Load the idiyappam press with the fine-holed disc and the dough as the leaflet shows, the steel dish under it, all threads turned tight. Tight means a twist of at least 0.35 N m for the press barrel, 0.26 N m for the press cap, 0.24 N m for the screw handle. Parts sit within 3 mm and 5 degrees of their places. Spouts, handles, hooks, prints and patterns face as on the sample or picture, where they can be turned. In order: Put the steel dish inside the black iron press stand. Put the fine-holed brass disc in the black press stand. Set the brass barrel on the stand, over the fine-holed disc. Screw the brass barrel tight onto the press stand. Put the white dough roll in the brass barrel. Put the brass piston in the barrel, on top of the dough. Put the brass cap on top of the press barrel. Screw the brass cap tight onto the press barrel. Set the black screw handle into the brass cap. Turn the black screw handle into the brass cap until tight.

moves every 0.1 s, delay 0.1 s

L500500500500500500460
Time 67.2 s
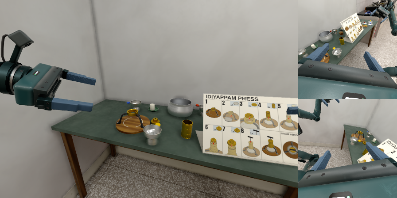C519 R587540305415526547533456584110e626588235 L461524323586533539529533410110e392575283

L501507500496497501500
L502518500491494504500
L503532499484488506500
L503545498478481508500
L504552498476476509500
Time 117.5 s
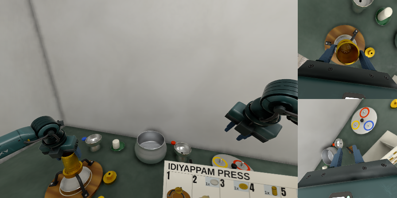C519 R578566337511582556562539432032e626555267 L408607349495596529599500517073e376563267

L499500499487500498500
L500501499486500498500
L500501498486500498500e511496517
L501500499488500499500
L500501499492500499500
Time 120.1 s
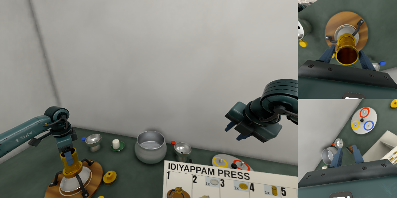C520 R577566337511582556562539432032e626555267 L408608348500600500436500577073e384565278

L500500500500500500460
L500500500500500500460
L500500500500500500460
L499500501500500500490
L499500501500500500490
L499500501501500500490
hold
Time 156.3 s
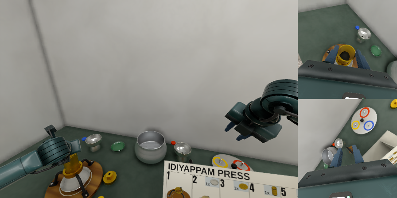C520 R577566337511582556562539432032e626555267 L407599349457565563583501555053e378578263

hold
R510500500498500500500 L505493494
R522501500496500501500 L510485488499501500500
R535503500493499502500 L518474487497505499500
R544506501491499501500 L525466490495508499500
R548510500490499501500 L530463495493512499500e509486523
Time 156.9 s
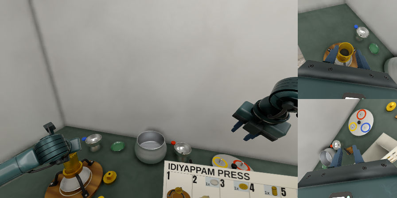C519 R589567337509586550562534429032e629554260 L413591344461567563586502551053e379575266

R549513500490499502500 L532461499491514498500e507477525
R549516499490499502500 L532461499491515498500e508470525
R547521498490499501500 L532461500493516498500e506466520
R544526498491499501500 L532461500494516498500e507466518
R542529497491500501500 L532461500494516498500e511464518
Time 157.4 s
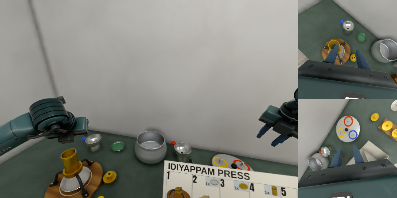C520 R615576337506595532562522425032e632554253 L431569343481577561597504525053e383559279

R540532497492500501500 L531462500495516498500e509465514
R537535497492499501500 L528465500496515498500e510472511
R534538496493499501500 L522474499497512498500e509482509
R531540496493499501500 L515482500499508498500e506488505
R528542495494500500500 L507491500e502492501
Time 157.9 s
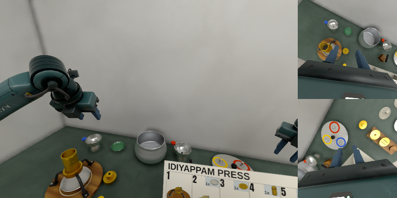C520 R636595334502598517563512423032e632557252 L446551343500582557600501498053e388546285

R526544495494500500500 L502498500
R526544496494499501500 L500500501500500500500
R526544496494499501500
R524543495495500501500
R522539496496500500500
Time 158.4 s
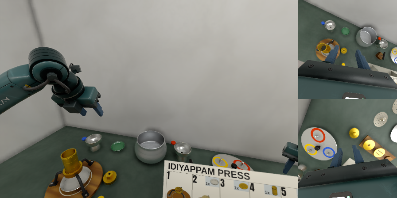C520 R651619332500600505564504423032e629563258 L447550343502582558600500497053e388545285

R517529497496500500500
R512519498497500500500
R506509499
hold
hold
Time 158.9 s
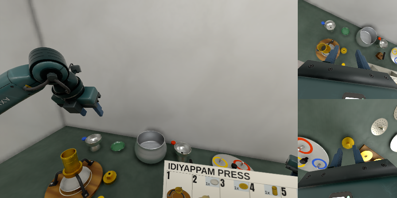C520 R658631331500600500564500423032e626566263 L447550343502582558600500497053e388545285

hold
R500506499
R499513498
R498519498
R499520499
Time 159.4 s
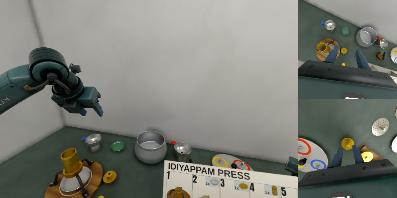C519 R657634330500600500564500423032e626568263 L447550343502582558600500497053e388545285

R500516499
R500510500
R500506500
R499504500
hold
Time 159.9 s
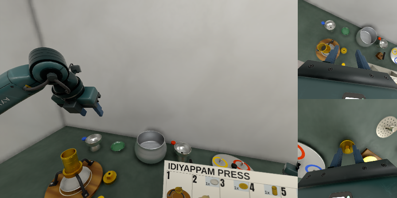C519 R657641330500600500564500423032e625570264 L447550343502582558600500497053e388545285

hold
hold
R500500500500500500468
hold
hold
hold
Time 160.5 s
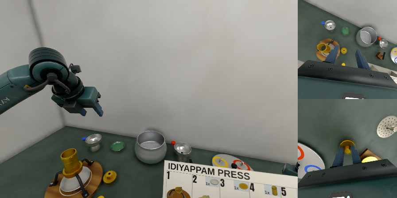C519 R657641330500600500564500423016e625570264 L447550343502582558600500497053e388545285

hold
hold
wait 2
R500489500
R498477501500498500500
R489467501500491500500
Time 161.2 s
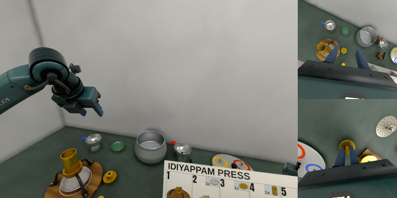C520 R656637330500600500565500424015e626568263 L447550343502582558600500497053e388545285

R478462501500483500500
R468462501500476500500
R461466501500472501500
R458469501500469501500
R457469501500468501500
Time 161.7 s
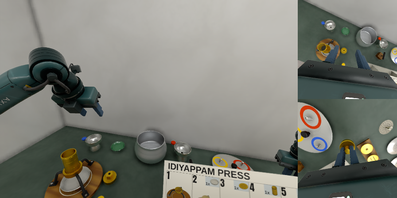C520 R639618331500600500592500460015e630562256 L447550343502582558600500497053e388545285

R458468501500469501500
R458468502500469501500
R457468502500468500500
R457469502500468500500e496495512
R458469502500469501500e495494514
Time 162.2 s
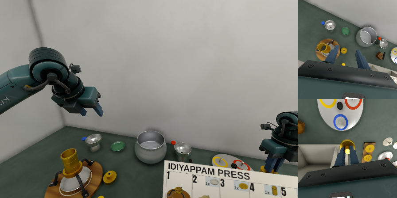C520 R616601331501600500598499519015e629559259 L447550343502582558600500497053e388545285

R458469502500469501500
R458469501500469500500
R458469502500469500500e490492522
R459470502500470501500e491484520
R462472501500473501500e491479519
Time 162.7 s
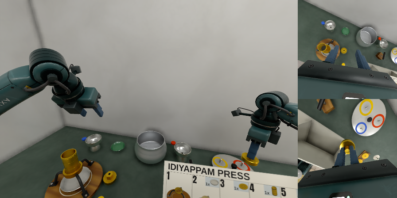C520 R593584332500600500571500570015e625554270 L447550343502582558600500497053e388545285

R471478501500479500500e492481514 Le500500500
R481485501500486500500e494486509
R491493500500493501500e497491504
R498498500e500498500
hold
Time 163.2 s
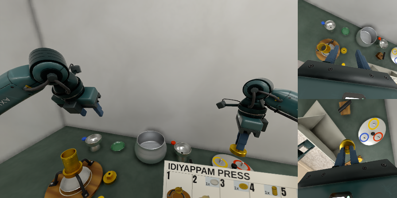C520 R583577333500600500553500585015e622548274 L447550343502582558600500497053e388545285

hold
R500499500
R500495500e500495501 L499496500e499496499
R500488500e500487501 L500488499e499488499
R500480500e500480500 L500480499e500481500
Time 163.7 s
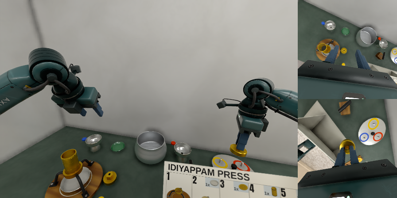C520 R583577333500600500553500585015e622548274 L447550343502582558600500497053e388545284

R500475500e499477501 L500475500e501478501
R500474500e499478502 L500475500e502478501
R500479500e499482501 L500480500e501481501
R500481500e500481501 L500481500e500481500
R500480500e500479500 L500480500e500479500
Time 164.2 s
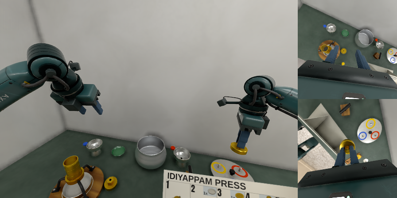C520 R583576333500600500553500585015e622548274 L447548343502582558600500497053e389544285

R500479500e500478500 L500479500e500479500
R500480500e500480500 L500481500e500480500
R500485500e501481499 L500486500e498482499
R500493500 L500494500
hold
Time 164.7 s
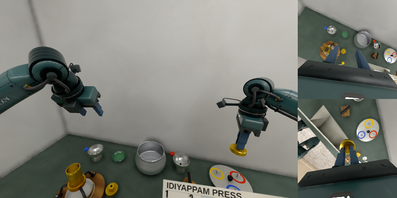C519 R583578333500600500553500585015e622548274 L447550343502582558600500497053e388545285

hold
hold
hold
hold
B499502500
B496506500
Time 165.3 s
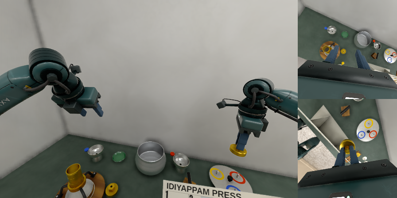C520 R583577333500600500553500585015e622548274 L447550343502582558600500497053e388545285

B493511500
L498499499 B489516500
B486520500
B484523500
B482527500
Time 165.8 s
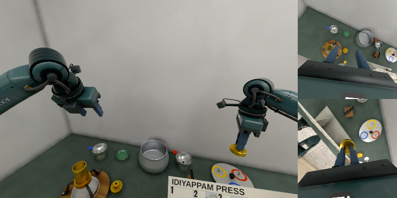C520 R583577333500600500553500585015e621548273 L447550343502582558600500497053e387545284

B480530500
R499499499 B478532500
B477534500
B476536501
B475537501
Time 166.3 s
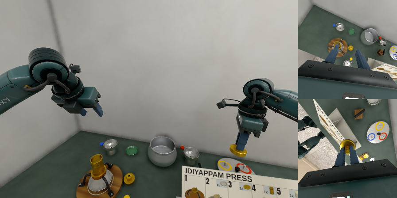C519 R583577333500600500553500585015e620548273 L447550343502582558600500497053e386545283

B475537500
B476537500
B476536500
B477534500
B478532500
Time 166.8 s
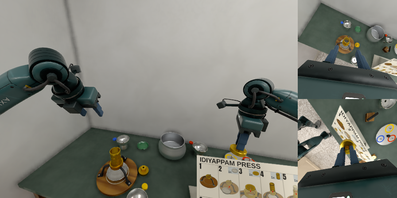C520 R583577333500600500553500585015e620548272 L447550343502582558600500497053e387545283

B480530500
B482527500
B484524500
B487520500
B490515500
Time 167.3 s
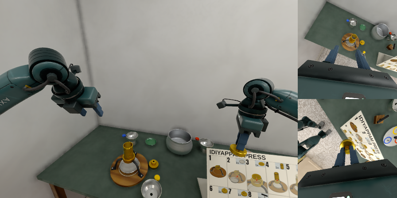C519 R583577333500600500553500585015e621548273 L447550343502582558600500497053e388545284

B492511500
B495506500
B500503500
B507504500
B517509500
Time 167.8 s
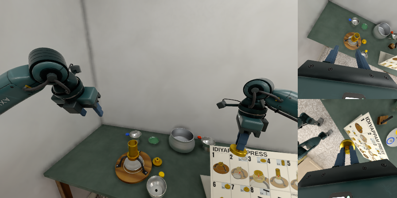C519 R583577333500600500553500585015e622548275 L447550343502582558600500497053e388545286

B528515500
B538520501
B545525501
B551528500
B555530500
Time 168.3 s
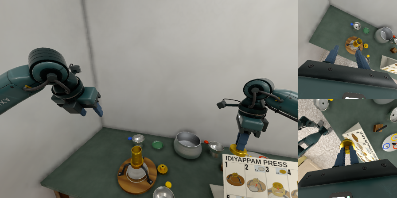C519 R583577333500600500553500585015e620548277 L447550343502582558600500497053e387545288

B557531500
B556530500
B553528500
B548526500
B542523500
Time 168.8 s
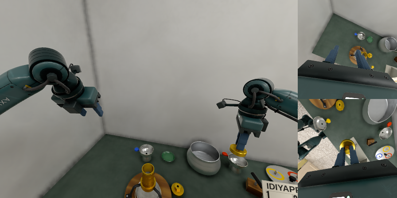C520 R583577333500600500553500585015e621548276 L447550343502582557600500497053e387545287

B534519500
B524513500
B513507500
hold
hold
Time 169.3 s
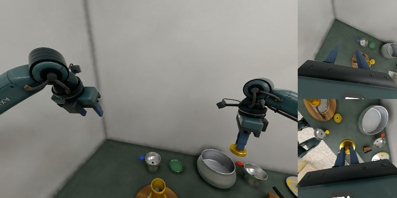C520 R583578332500600500553500585015e622548273 L447550343502582557600500497053e389545284

hold
hold
hold
R491504499e499497501
R480509498e497495504
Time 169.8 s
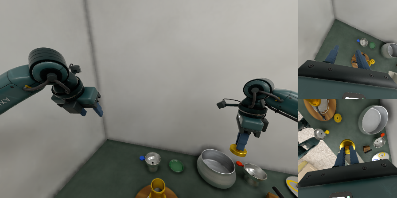C520 R583578333500600500553500585015e622548274 L447550343502582558600500497053e388545285

R468515497
R459520497
R455523496
R454523496
R454523496
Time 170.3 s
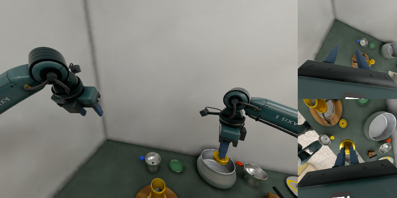C520 R563588331500600500553500585015e615550283 L447550343502582558600500497053e389545285

R454523495
R454523496500501500500
R453523496
R453523496
R454523496500500500500
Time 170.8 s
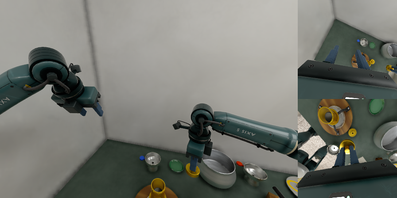C520 R537601329500600500554500584015e601556295 L447550343502582558600500497053e389545285

R456522496e467507519
R459520496
R469515497
R479510498
R490504499
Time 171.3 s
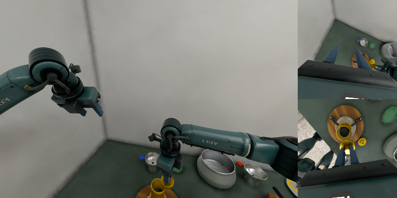C520 R517612327500600500554500584015e586560303 L447550343502582558600500497053e389545285

hold
hold
hold
hold
R494504505
R488509510501500500500
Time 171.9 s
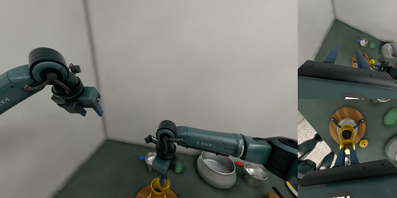C519 R514613328500600500554500584015e584560303 L447550343502582558600500497053e388545285

R488512510
R492512507
R497513503
R499512500
R500507500
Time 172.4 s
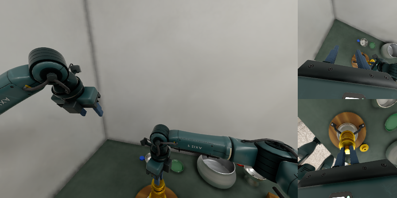C519 R510620331500600501554499584015e580564304 L447550343502582558600500497053e388545285

hold
hold
hold
R500507500
R500515500
R500517501
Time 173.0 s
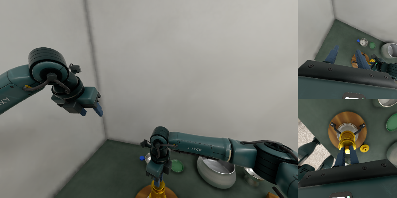C519 R510623331500600501554499584015e580566304 L447550343502582558600500497053e388545285

R500513501
R500508501
R500505501501500500510
R500502501501500500506
hold
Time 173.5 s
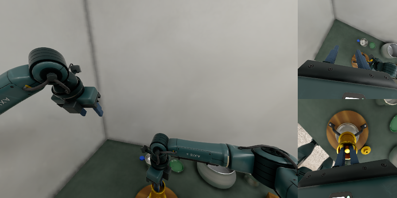C519 R510628331500600501554499584021e580568304 L447550343502582558600500497053e388545285

hold
hold
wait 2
R500489500
R501477500500499500540
R508466501500492500540
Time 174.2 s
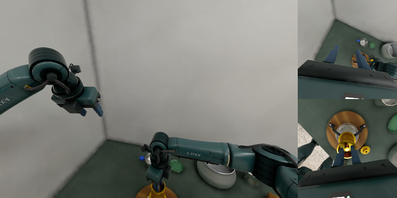C520 R511623331500600502553499585021e580565304 L447550343502582558600500497053e388545285

R516463501499483500540
R525478503499473500540
R531501504500467500540
R532523504500466500533
R531538503499467500500
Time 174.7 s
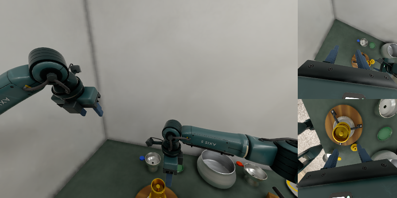C519 R524618333500600501506499600067e591561300 L447550343502582558600500497053e388545285

R530544503499468500500
R529544504500468500500
R529544504500468501500
R529544503500469501500
R528542503500470500500
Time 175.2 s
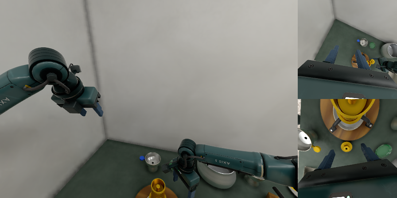C519 R540642335500600500449500586082e600570293 L447550343502582558600500497053e388545285

R526539503500471500500
R520530502500478500500
R514520501501486500500
R507509501501493500500
R502502501500497500500
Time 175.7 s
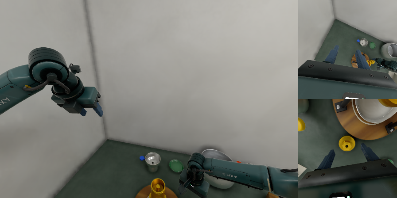C519 R550656336500600500422500563082e602574290 L447550343502582558600500497053e388545285

R499500500
hold
hold
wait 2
R500500499
hold
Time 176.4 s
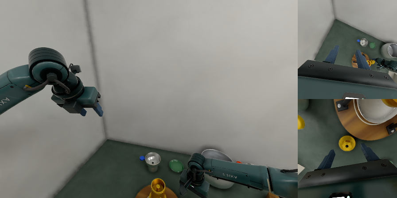C519 R550656336500600500422500562082e602574290 L447550343502582558600500497053e388545285

hold
hold
R501508501
R502518501
R501524500
R501525500
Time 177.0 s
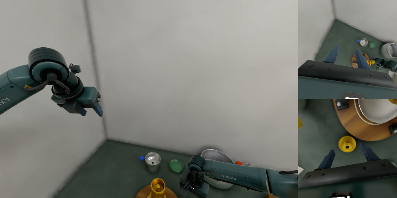C519 R550661336500600500422500562082e601577290 L447550343502582558600500497053e388545285

R500521500
R500515500
R500509500
R501509500500501500460
R501509500499501499460
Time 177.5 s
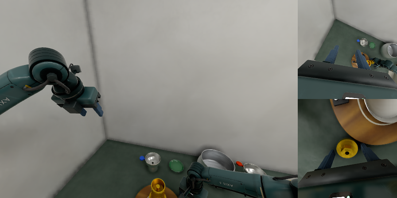C519 R550668337499600501422499562080e599580290 L447550343502582558600500497053e388545285

R503508499498500498460
R500500500500500499460
R500500500500500499490
R499500500500500500490
R500500500500500500490
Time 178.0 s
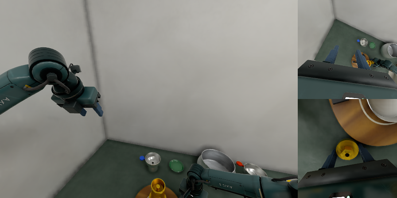C519 R551670336500600500422500562065e598581290 L447550343502582558600500497053e388545285

R500500500
hold
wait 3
R500489500
R499476500
R496463501500498500500e508480503
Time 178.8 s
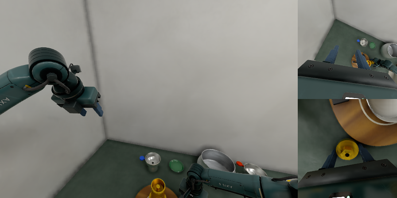C520 R550667336500600500422500562065e600579290 L447550343502582558600500497053e388545285

R491456501500497500500e506477505
R486452502500495500500
R483451502499494500500
R481451501499494500500
R480451501500493500500
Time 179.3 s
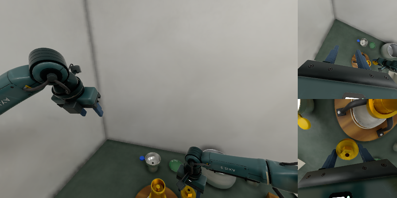C520 R544643336500600500417500556065e601567293 L447550343502582558600500497053e388545285

R480452501500493500500
R478453501500492500500
R471458500500490500500
R463466499500488500500
R457481498500485500500
